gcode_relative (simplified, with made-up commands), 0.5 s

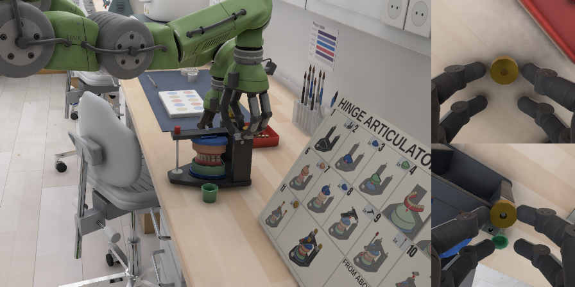R 501 -4 995, 0 0 -100, 51 -86 0, 21, tips 18 -18 147, 18 19 147, -18 18 146, -18 -16 147. L 521 219 866, 0 0 -100, 68 -73 0, 32, tips 19 24 147, 18 -24 147, -18 -23 147, -18 23 146. Base. Camera 150 -924 1396, 27 87 -41, 96 -28 4

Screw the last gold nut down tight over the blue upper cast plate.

T1 G91 G1 X-2.1 Y6.7 Z-0.1 A-0.1 B0.1 C-23.6 S3.7
T1 M100 (thumb) 0.2 11.7 -6.0
T1 M100 (index) 0.0 -20.9 -9.0
T1 M100 (middle) 0.0 -17.7 -7.6
T1 M100 (ring) 0.0 18.4 -8.5
T2 G91 G1 X0.0 Y0.0 Z0.0 A0.0 B0.0 C0.0 S32.2
